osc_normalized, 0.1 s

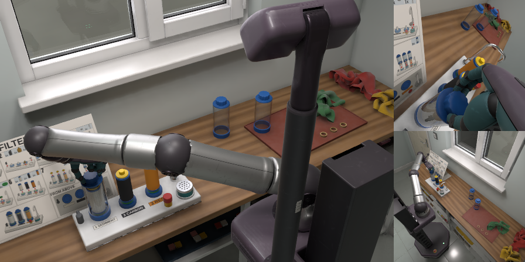R 475 452 1003, 0 0 -100, 25 -97 0, 35, tips 14 21 124, 23 70 125, 6 71 125, -10 43 56, -22 42 51. Base. Camera -507 595 1868, 70 -37 -61, -49 -87 -4

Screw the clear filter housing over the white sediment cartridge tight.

[0.000, 0.000, 0.000, 0.000, 0.000, 0.000, 0.25, 0.006, -0.013, 0.000, 0.001, 0.019, 0.000, 0.000, 0.019, 0.000, 0.000, 0.000, 0.000, 0.000, 0.000, 0.000, 0.000, 0.000, 0.000]
